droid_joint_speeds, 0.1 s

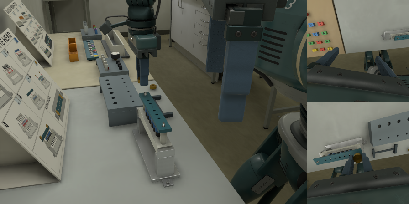R joints 108 24 -101 105 -75 83 -121, 403 -47 177, -1 0 -100, 34 -94 0, 24. L joints 19 119 11 122 131 -100 33, 273 351 341, 0 0 -100, 0 -100 0, 110. Torso joints 409. Base. Camera 325 633 458, 7 -89 -46, -100 -7 0

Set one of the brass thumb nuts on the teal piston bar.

[-0.02, 0.00, -0.01, 0.01, -0.02, -0.02, 0.00, 1.00, -0.02, 0.00, 0.00, -0.01, 0.00, 0.01, 0.00, 0.00, 0.000, 0.000, 0.000, 0.00]
